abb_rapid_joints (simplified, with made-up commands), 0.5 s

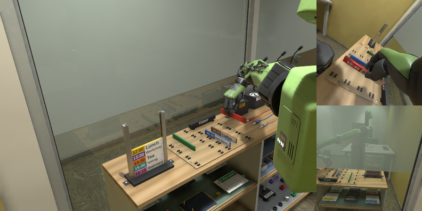R joints -57 73 11 103 48, 48 -679 107, 12 9 -99, 83 53 15, 3, tips 15 38 125, 24 56 125, 6 56 126, -10 39 58. Torso joints 652. Base. Camera 402 494 698, 0 -91 -41, -100 3 -7
MoveAbsJ [-57.2,72.9,11.2,103.2,47.8], v10, fine, tool0;
g_MoveTo 3.1;
Set_thumb [15.0,37.8,124.7];
Set_index [23.8,56.3,125.3];
Set_middle [5.8,55.6,125.6];
Set_ring [-9.9,38.5,57.9];
Set_torso [652.2];
Set_base [0.0,0.0,0.0];

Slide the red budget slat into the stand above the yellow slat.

MoveAbsJ [-57.2,73.0,11.1,103.3,47.8], v150, fine, tool0;
g_MoveTo 0.0;
Set_thumb [16.2,53.3,119.5];
Set_index [22.3,48.8,122.5];
Set_middle [5.4,47.8,121.8];
Set_ring [-9.9,39.2,57.4];
Set_torso [709.9];
Set_base [0.2,0.0,0.0];
